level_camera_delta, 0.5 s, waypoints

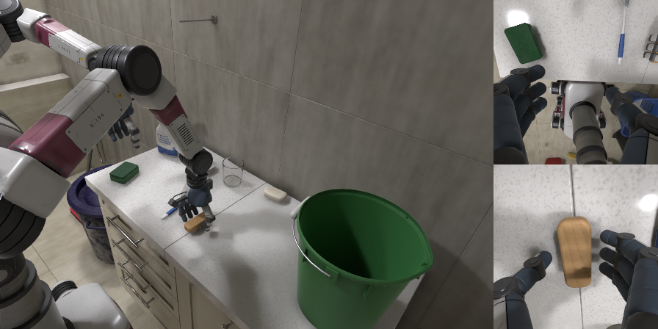R -111 732 764, 0 100 0, -74 0 67, 59, tips 0 -39 145, 23 38 147, 0 38 147, -23 38 147. L -348 531 909, 10 99 2, 74 -6 -67, 75, tips 0 47 145, 23 -45 147, 0 -45 147, -23 -45 147. Camera 763, 3 56 83, 100 -6 0

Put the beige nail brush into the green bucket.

R500500500500500500482t500509500i500491500m500491500r500491500 L500500500500500500501t500500501i500500500m500500500r500500500
